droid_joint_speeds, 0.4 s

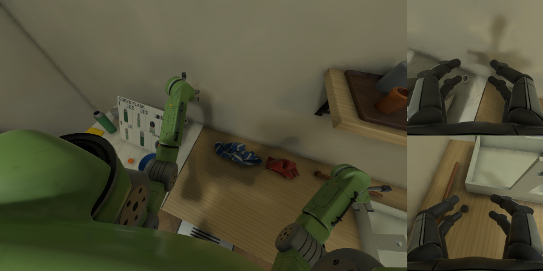R joints 30 -24 73 51 121 84 -62, 449 -570 146, 12 -69 -71, -98 -18 0, 56, tips 18 -36 147, 18 36 146, -18 36 146, -18 -36 146. L joints 9 -17 79 63 22 -94 126, 636 316 310, 69 23 -69, 31 -95 0, 53, tips 18 35 147, 18 -34 146, -18 -35 147, -18 35 147. Torso joints 739. Base. Camera 101 24 795, 54 20 -82, 35 -94 0

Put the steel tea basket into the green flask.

[0.00, 0.01, 0.00, 0.00, 0.00, 0.00, 0.00, 0.56, 0.000, 0.000, 0.000, 0.000, 0.000, 0.000, 0.000, 0.000, 0.000, 0.000, 0.000, 0.000, -0.36, 0.06, -0.40, -0.17, -0.89, 0.36, 0.85, 0.58, 0.000, 0.000, 0.000, 0.000, 0.000, 0.000, 0.000, 0.000, 0.000, 0.000, 0.000, 0.000, 0.000, 0.000, 0.000, 0.000]
